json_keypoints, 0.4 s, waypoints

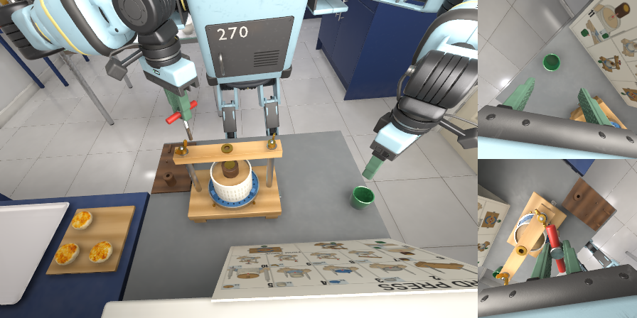R 431 -185 1040, 0 -1 -100, -69 -72 1, 21. L 549 248 932, 0 0 -100, 53 -85 0, 78. Base. Camera 829 -61 1340, -63 -2 -77, 7 99 -8
{"right": {"points": [430.7, -183.5, 1160.0, 445.1, -170.4, 1039.8, 417.1, -199.8, 1040.1]}, "left": {"points": [549.5, 248.7, 1052.3, 574.8, 206.9, 932.3, 523.5, 289.7, 932.2]}, "base": [0.0, 0.0, 0.000]}

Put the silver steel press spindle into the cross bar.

{"right": {"points": [469.4, -107.8, 1186.1, 472.2, -99.1, 1066.0, 468.9, -119.2, 1066.2]}, "left": {"points": [549.5, 249.2, 1052.5, 574.9, 207.3, 932.6, 523.5, 290.2, 932.4]}, "base": [-0.1, 0.0, 0.000]}
